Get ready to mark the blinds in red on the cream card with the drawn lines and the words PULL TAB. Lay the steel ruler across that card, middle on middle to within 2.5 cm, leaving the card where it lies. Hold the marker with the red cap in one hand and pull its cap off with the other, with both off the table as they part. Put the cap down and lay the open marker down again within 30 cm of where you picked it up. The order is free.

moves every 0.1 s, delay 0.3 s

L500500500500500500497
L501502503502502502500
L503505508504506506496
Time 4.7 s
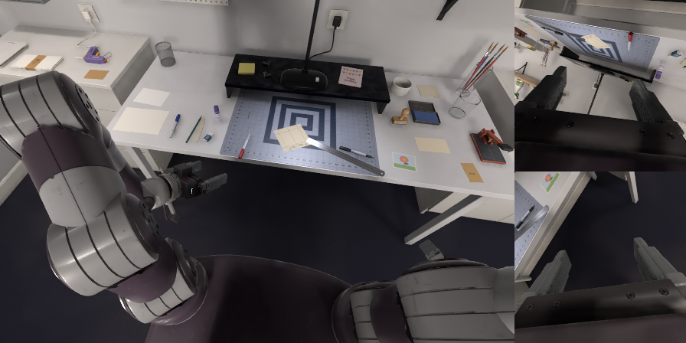C556 R621659291534573559563529428094e590549256 L471648351557550566419519556094e443551304

L505507512506510509500
L506508513507511511497
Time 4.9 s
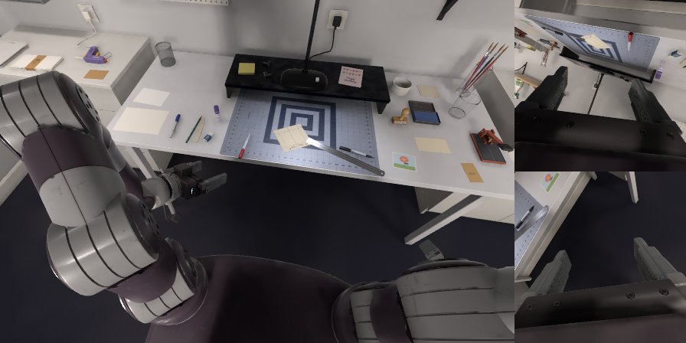C556 R621659291534573559563529428094e590549256 L471648351557550566419518556091e443551304

L505509513507512512500
L505508513508512512497
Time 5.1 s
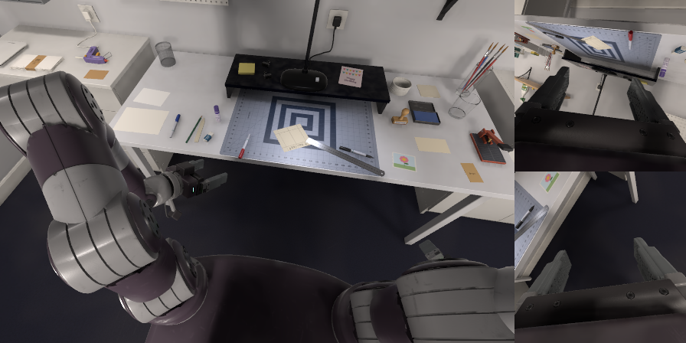C556 R621659291534573559563529428094e590549256 L472649354558550564422512561087e443552306

L504508512508512512500
L504507511508512511500
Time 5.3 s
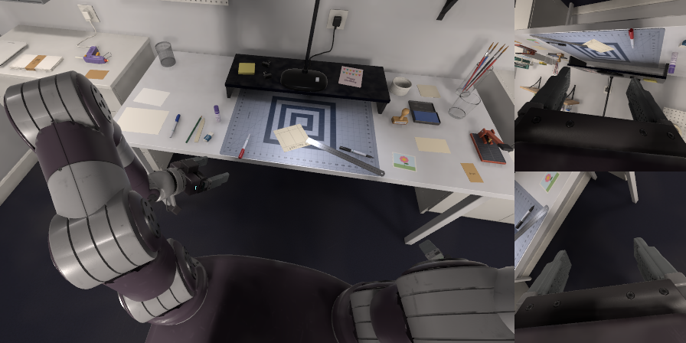C556 R621659291534573559563529428094e590549256 L474651356559552562427502568084e444553308

L504507510507512511500
L504507510507511512495
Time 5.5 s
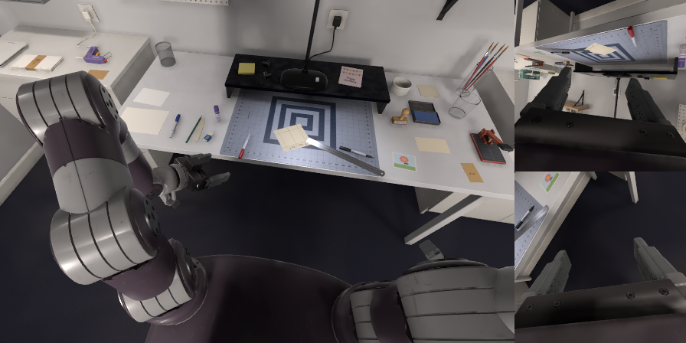C556 R621659291534573559563529428094e590549256 L474653359560553560432494573081e445554310

L504507510508511512500
L503507509508512512500
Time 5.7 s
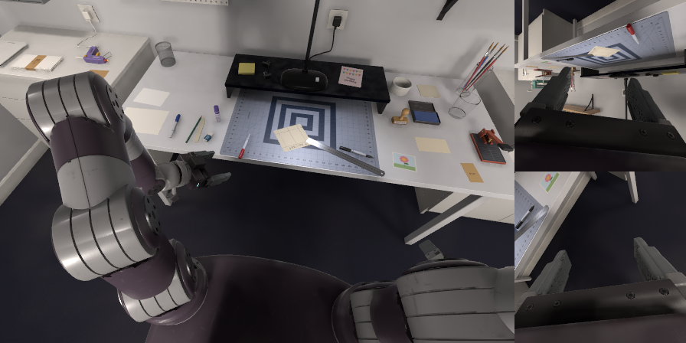C556 R621659291534573559563529428094e590549256 L475654361560555558440484578081e446556312

L503506509508512512500
L503506509508512511496
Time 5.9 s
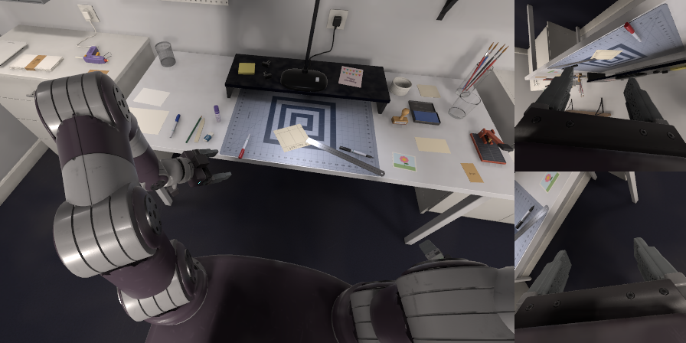C556 R621659291534573559563529428094e590549256 L477656364560558555451472583076e448556313

L503506509507512511500
L502505509508512512497
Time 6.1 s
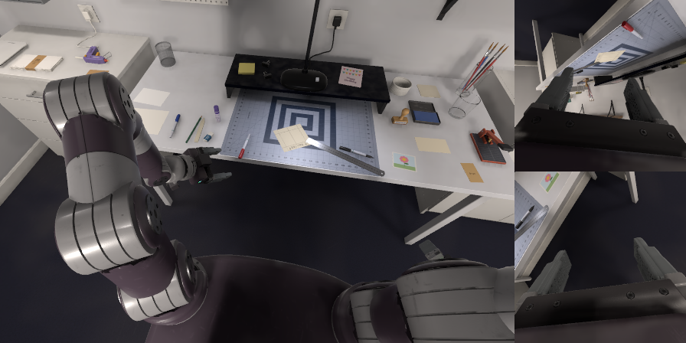C556 R621659291534573559563529428094e590549256 L477658366560560553462463585076e449557315

L502505508508511512500
L503506508508511512500
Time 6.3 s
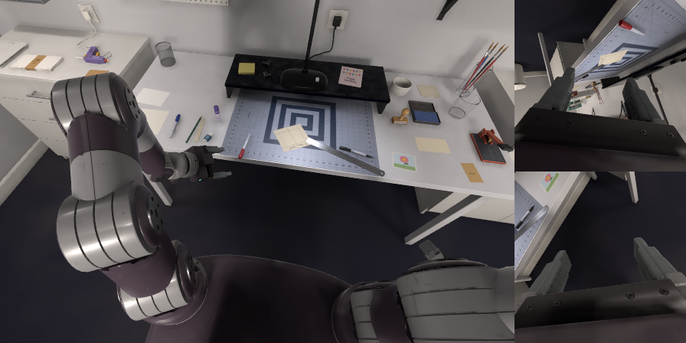C556 R621659291534573559563529428094e590549256 L478660368560562551473456586072e450558316

L503506508508512512500
L502505508507512511496
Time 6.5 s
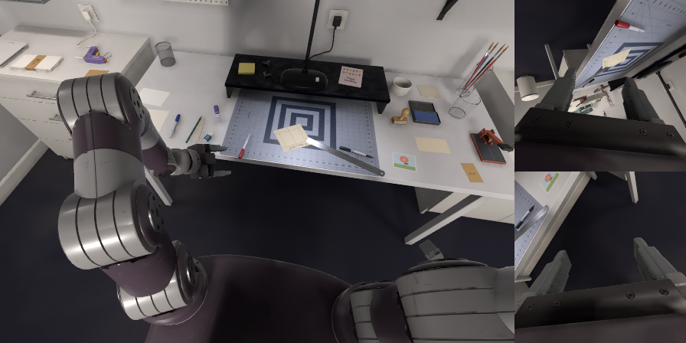C556 R621659291534573559563529428094e590549255 L479661370558565549485449585069e451559317

L502505508507512511500
L502505508508512512500
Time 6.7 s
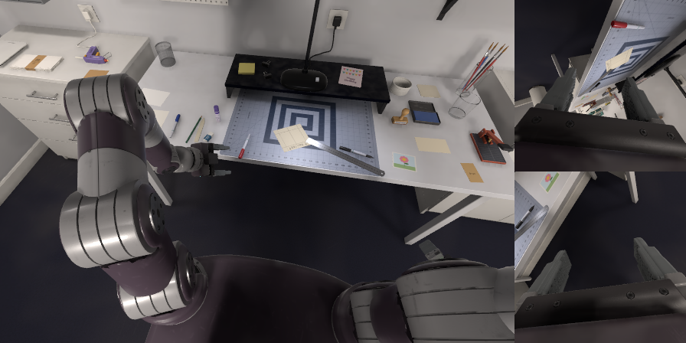C556 R621659291534573559563529428094e590549256 L479662372556567548498443582069e452560318

L502505508508512512500
L502505508508512511496
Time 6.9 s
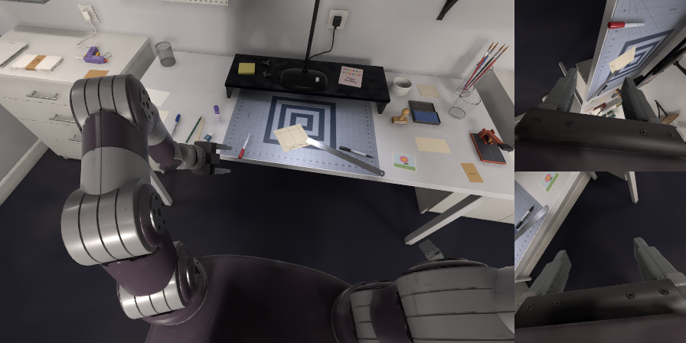C556 R621659291534573559563529428094e590549256 L480663374555569547507440580065e453560319

L501505508508511511500
L501505508508511512500
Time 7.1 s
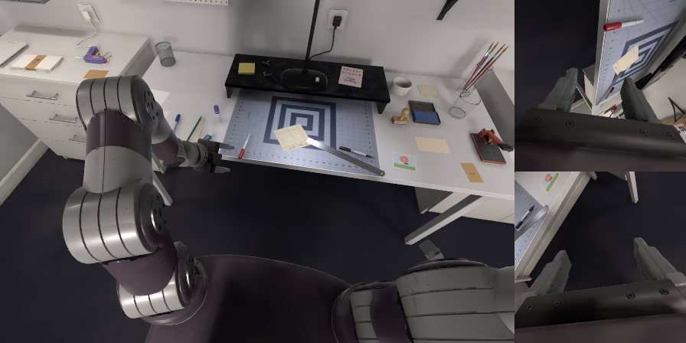C556 R621659291534573559563529428094e590549255 L481665376553572546523436574065e454561319

L502505508508512512500
L502505508507512512496
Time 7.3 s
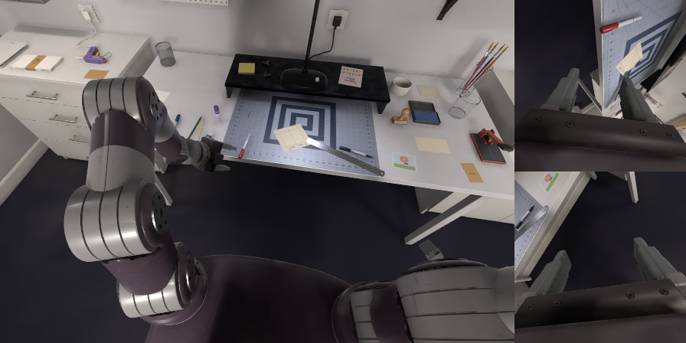C556 R621659291534573559563529428094e590549256 L481666378551573545535435567061e456562320

L502505509507512512500
L502505509508512511500
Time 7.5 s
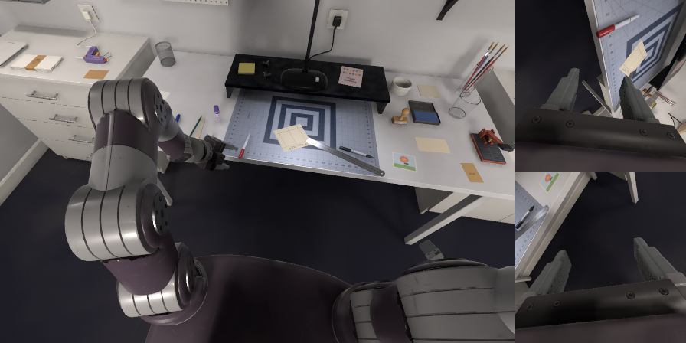C556 R621659291534573559563529428094e590549255 L481667380548575545546435560061e457563320

L502505509508512511500
L502505509508512512495
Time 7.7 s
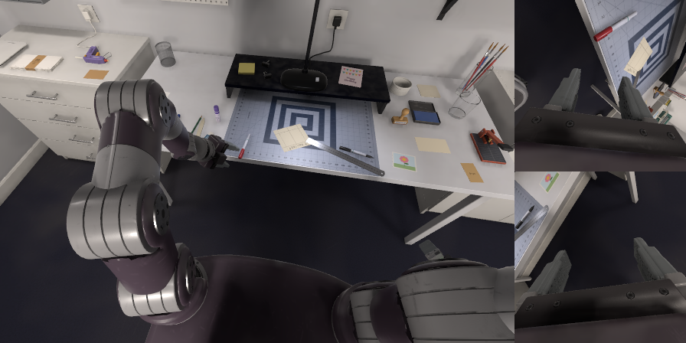C556 R621659291534573559563529428094e590549255 L482669382545577545557437552057e458564321

L502505509508512512500
L502505509508511511500
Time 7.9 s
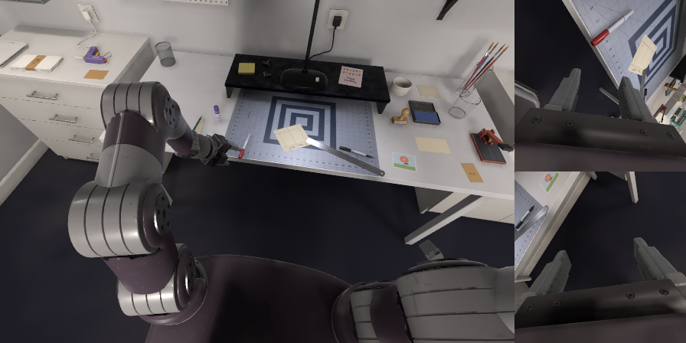C556 R621659291534573559563529428094e590549255 L482670384543578545567439543057e460565322

L502505510508511511500
L502505511508512512495
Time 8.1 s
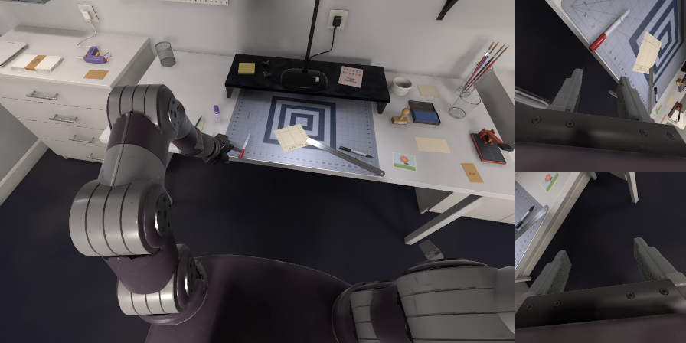C556 R621659291534573559563529428094e590549255 L483671386540579546576443532052e461566322

L502505511508512512500
L503506511508512511497
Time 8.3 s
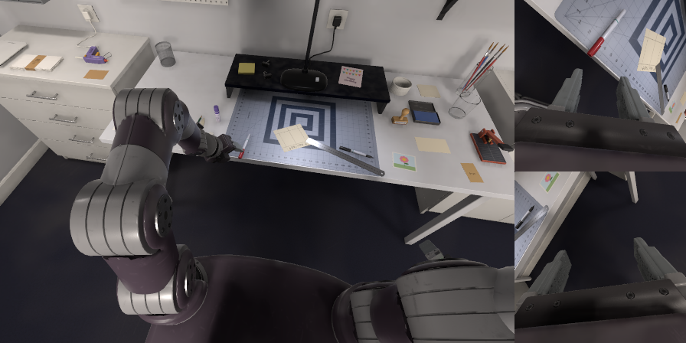C556 R621659291534573559563529428094e590549255 L483672387538580547581447525052e462568322

L503506511508512511500
L503506512508512511497
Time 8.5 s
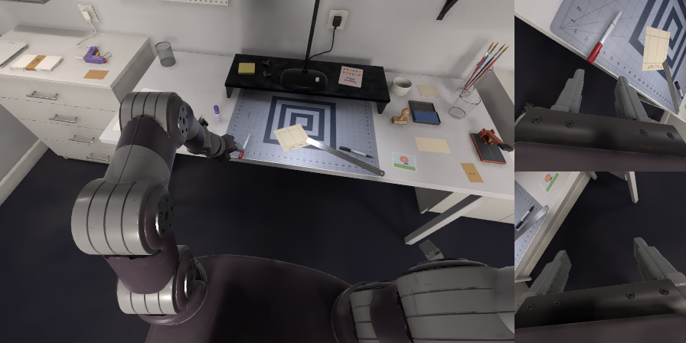C556 R621659291534573559563529428094e590549255 L484674391534581549589456512047e464570323

L503506512508512512500
L503507513508512512496
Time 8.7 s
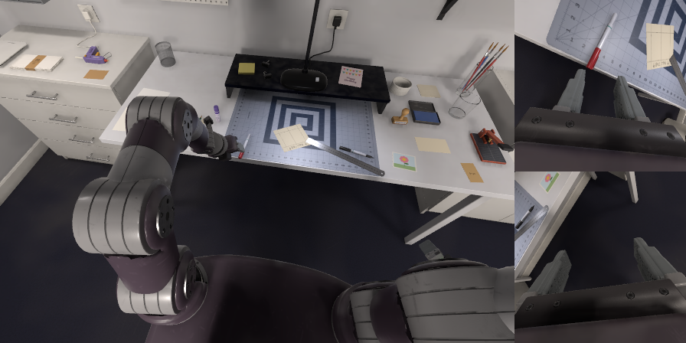C556 R621659291534573559563529428094e590549255 L485675393532580550592461504044e465572323

L504507514508512511500
L504507515508511511497
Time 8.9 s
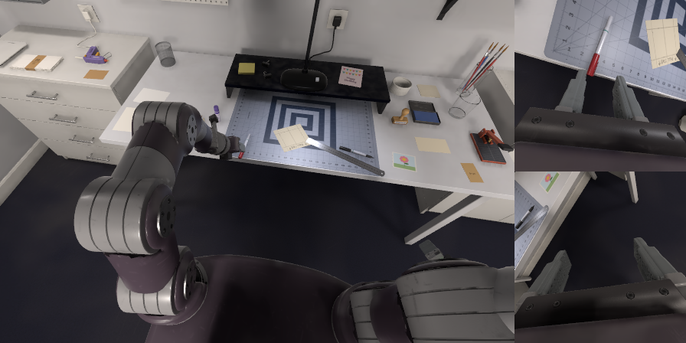C556 R621659291534573559563529428094e590549255 L486677396529580552595471491041e466575323

L504507515507511511500
L504506514507510510500
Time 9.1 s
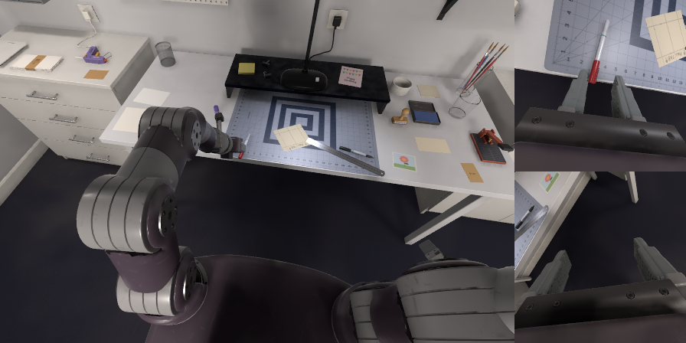C556 R621659291534573559563529428094e590549255 L486678398527580554596479483037e467578323

L503504509505507506500
L501501503
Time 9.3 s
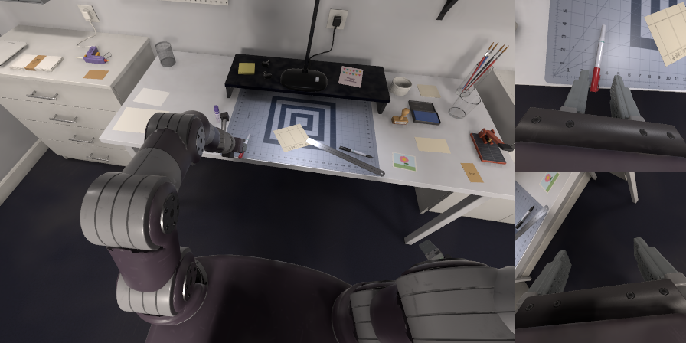C556 R621659291534573559563529428094e590549255 L487680401525579556596488474034e468582323

hold
hold
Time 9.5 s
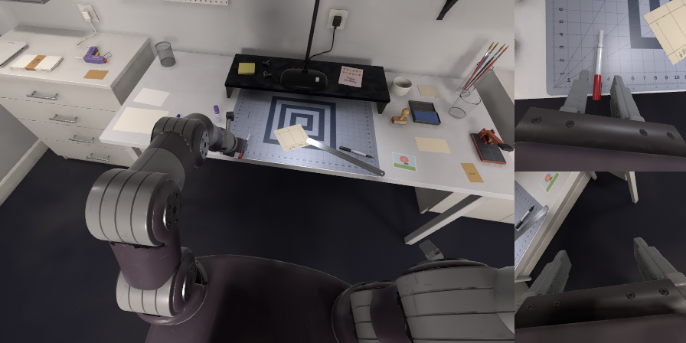C556 R621659291534573559563529428094e590549255 L488682405523578558593499464034e469586324

hold
hold
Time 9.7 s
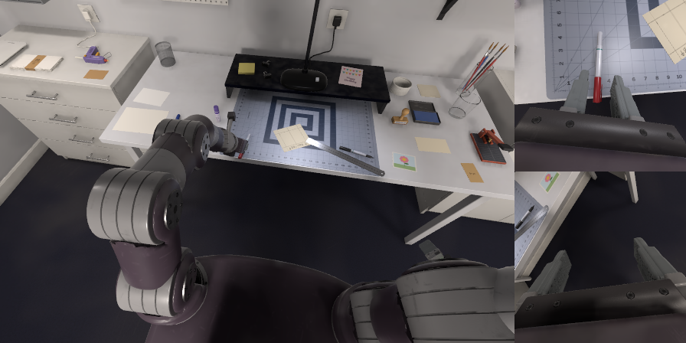C556 R621659291534573559563529428094e590549255 L489682405524578558593500463034e470587324

hold
L499498499
L499498499500500501500
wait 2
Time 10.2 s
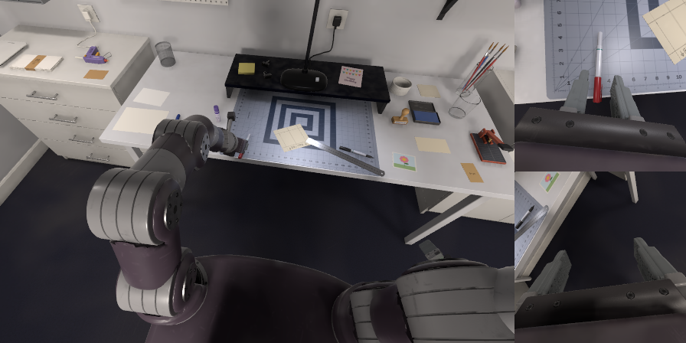C556 R621659291534573559563529428094e590549255 L489682406524578558593499463034e469587324

R499499500 L499501499
R495498507500496499500 L499506499
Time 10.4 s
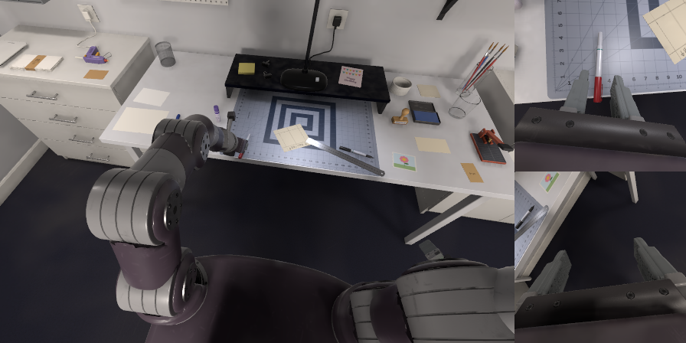C556 R621659291534573559563529428094e590549255 L489682406523578558593500463034e470587324

R490497517500492498494 L500512499499501500500
R485497527500488497500 L500517498498501500500
